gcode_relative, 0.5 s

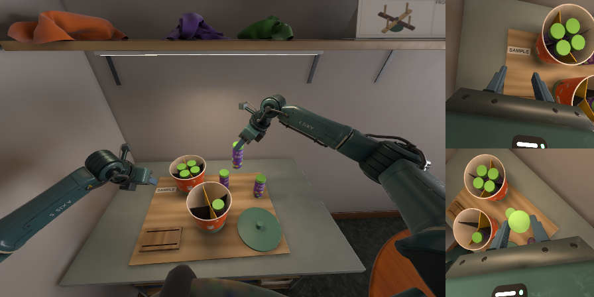R 588 -204 275, 34 34 -87, 71 -71 0, 43. L 554 170 191, 48 -14 -87, -28 -96 0, 53. Base. Camera 114 -20 628, 78 -19 -59, -23 -97 0

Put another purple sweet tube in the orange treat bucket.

T1 G91 G1 X-73.9 Y76.2 Z20.1 A0.1 B-0.1 C16.6 S39.5
